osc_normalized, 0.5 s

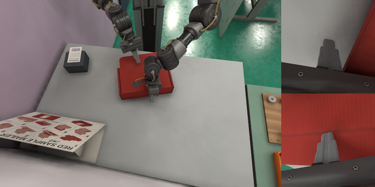R 363 -87 107, 45 27 -85, 22 -96 -19, 0. L 574 -24 38, 42 -2 -91, -90 -11 -42, 0. Base. Camera 863 -53 798, -40 -4 -92, 4 100 -6

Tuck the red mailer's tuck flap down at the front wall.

[-0.177, 0.065, -0.213, -0.014, 0.168, 0.002, 0.99, 0.000, 0.000, 0.000, 0.000, 0.000, 0.000, 1.00, 0.000, 0.000, 0.000]
